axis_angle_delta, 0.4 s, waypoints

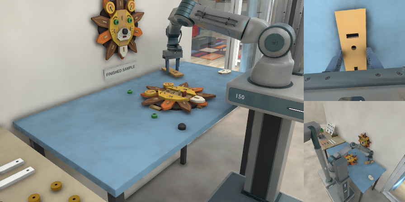R -146 -609 848, 0 0 -100, 90 -43 0, 54. Base. Camera 1110 276 1302, -71 -59 -39, -64 77 -1

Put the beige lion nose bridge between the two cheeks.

position: 4.5 3.5 5.4; rotation: 0.05 0.15 0.99 3.8; gripper: 4.4
base: 0.0 0.0 0.0
